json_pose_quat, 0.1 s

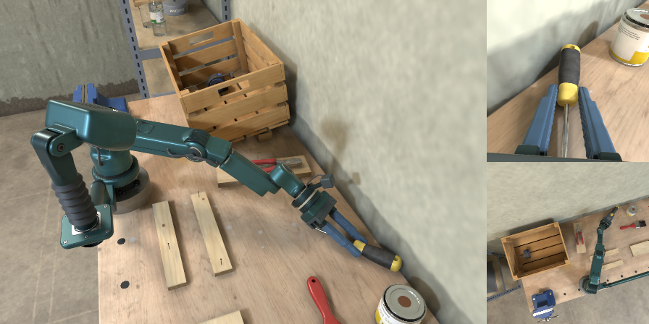R 488 -364 16, 52 -72 -47, -81 -59 1, 27. Camera 106 -759 682, 22 73 -64, 95 -31 -3
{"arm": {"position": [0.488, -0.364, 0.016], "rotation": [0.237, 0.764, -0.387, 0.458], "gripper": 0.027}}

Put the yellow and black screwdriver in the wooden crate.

{"arm": {"gripper": 0.000}}
